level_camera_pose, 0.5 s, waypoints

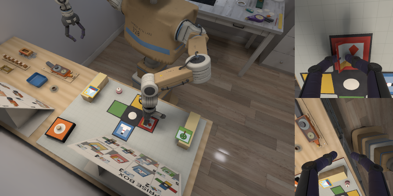R -407 612 822, 0 100 0, 79 0 61, 29, tips 0 -23 146, 0 22 147. L 26 804 375, 3 100 4, -45 5 -89, 7, tips 0 10 142, 0 -14 146. Base. Camera 831, 2 84 54, 100 -2 0
R398653455500600500579500561029t500500500i500500500 L507701344503600504455505411007t500500500i500500500 B500500500

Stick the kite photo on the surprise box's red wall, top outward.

R398653456500600500579500561029i500500499 L507701346504600506455507411060t500531504i500475500
